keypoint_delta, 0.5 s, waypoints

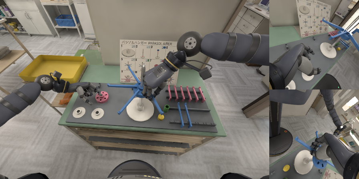R 72 369 265, -3 100 0, -92 -3 -40, 3, tips 15 38 124, 24 56 125, 7 55 125, -10 42 56, -22 42 51. L -208 485 335, 67 60 -44, -43 -18 -89, 38, tips 15 -10 124, 15 -83 126, 6 -44 74, -10 -40 66, -21 -39 60. Base. Head 0 51. Camera 629, 0 78 63, 100 0 0

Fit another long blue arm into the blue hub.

R496502500495501499504501502t502515494i499494497m499493497r500499501l500500500 L501500499498498497501500505t500500500i500500500m501500500r500499499l500500500 B500500500
